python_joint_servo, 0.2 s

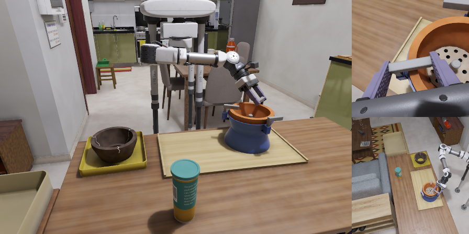R joints 36 100 -89 125 -125 58 62, 721 278 182, 59 46 -67, 64 -77 4, 62. Torso joints 617. Camera 1551 -208 533, -89 12 -44, 14 99 0
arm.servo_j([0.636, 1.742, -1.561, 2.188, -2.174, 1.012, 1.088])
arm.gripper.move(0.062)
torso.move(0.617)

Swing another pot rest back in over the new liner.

arm.servo_j([0.635, 1.733, -1.570, 2.186, -2.178, 1.008, 1.088])
arm.gripper.move(0.052)
